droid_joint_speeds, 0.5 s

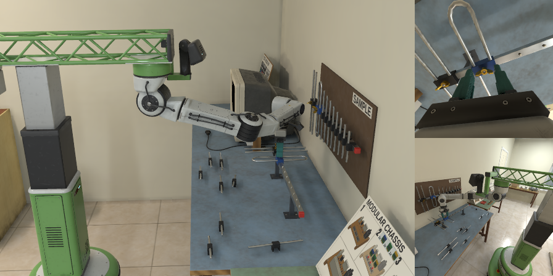R joints 9 71 -78 64 -112 92 63, 857 266 149, 0 0 -100, -17 -99 0, 44. Torso joints 470. Base. Camera 540 -1680 978, -1 93 -36, 100 0 -2

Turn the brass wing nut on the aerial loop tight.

[-0.04, 0.03, 0.02, -0.15, 0.01, -0.03, -0.12, 0.53, 0.000, 0.000, 0.000, 0.000]
